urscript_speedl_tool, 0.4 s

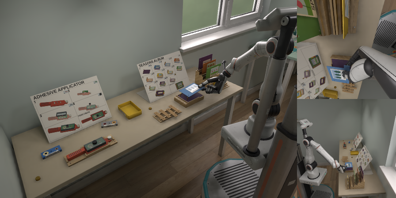R 352 834 1411, -98 21 0, 21 98 -2, 0, tips 21 56 176, 23 75 179, 9 64 89, -14 61 80, -31 60 72. Base. Camera 924, -2 54 84, 100 4 0

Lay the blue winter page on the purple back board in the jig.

speedl(in_tool([-0.014, 0.009, 0.023, 0.00, 0.00, 0.01]), a=5)
rq_move(255)
set_thumb([0.000, 0.000, 0.000])
set_index([0.000, 0.000, 0.000])
set_middle([0.000, 0.000, 0.000])
set_ring([0.000, 0.000, 0.000])
set_little([0.000, 0.000, 0.000])
set_base([0.000, 0.000, 0.000])
